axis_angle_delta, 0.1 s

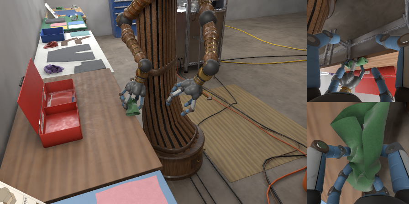R -67 -520 855, -28 -31 -91, 95 0 -30, 50, tips 0 -35 173, 34 3 173, 3 35 173, -28 -1 171. L 242 -474 932, -56 -12 -82, 71 -57 -40, 119, tips 0 70 179, 70 0 179, 0 -69 179, -69 0 179. Base. Camera 653 -1505 1599, -42 75 -51, 88 47 -3

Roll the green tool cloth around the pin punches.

right position: -0.1 -0.1 0.1; rotation: -0.85 0.53 0.00 1.0; gripper: 5.3; thumb: 0.0 -0.3 0.3; index: -0.1 -0.3 0.2; middle: -0.3 0.2 0.3; ring: -0.5 0.1 0.5
left position: 0.0 0.0 0.0; gripper: 11.9; thumb: 0.0 0.0 0.0; index: 0.0 0.0 0.0; middle: 0.0 0.0 0.0; ring: 0.0 0.0 0.0
